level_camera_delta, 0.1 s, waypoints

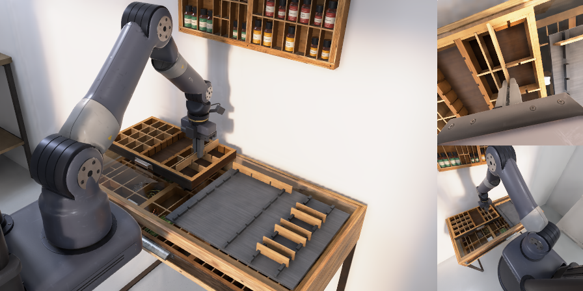R -48 733 1184, 0 100 0, 80 0 -60, 3. Base. Camera 780, 1 51 86, 100 -3 0

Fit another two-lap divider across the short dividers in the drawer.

R500512500499499499497 B500500499
